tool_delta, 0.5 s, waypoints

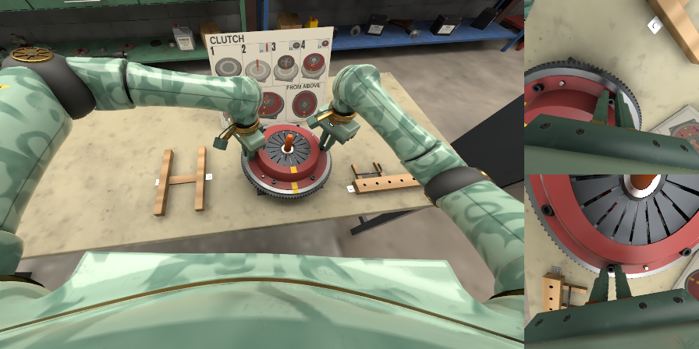R 203 446 359, 0 100 1, -59 0 81, 13. L -42 448 321, 0 100 0, -59 0 81, 12. Base. Camera 529, 0 87 49, 100 0 0

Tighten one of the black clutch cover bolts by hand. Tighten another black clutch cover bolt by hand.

R504495500500499626509 L497506500500500626510 B500500500
